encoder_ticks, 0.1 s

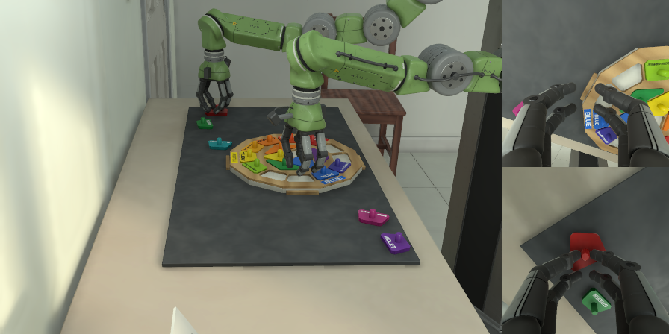R joints 36 43 26 29 139 120 -25, 560 -549 35, 0 0 -100, -61 79 0, 12, tips 18 -13 147, 18 14 147, -18 13 146, -18 -13 147. L joints -17 25 58 22 131 133 -122, 605 38 88, 0 0 -100, 0 -100 0, 27, tips 18 21 146, 18 -21 147, -18 -21 146, -18 21 146. Torso joints 644. Base. Camera 1261 1057 632, -42 -81 -42, -89 45 2
2461,2535,2347,2373,3629,3417,1762,12,18,-13,147,18,14,147,-18,13,146,-18,-13,147,1857,2329,2712,2299,3543,3557,661,27,18,21,146,18,-21,147,-18,-21,146,-18,21,146,644,0,0,2048

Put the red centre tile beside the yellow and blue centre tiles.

2461,2534,2347,2373,3629,3417,1762,0,18,-2,142,18,-2,140,-18,-1,140,-18,1,140,1857,2329,2712,2299,3543,3557,661,26,18,22,146,18,-21,147,-18,-21,146,-18,21,146,644,0,0,2048
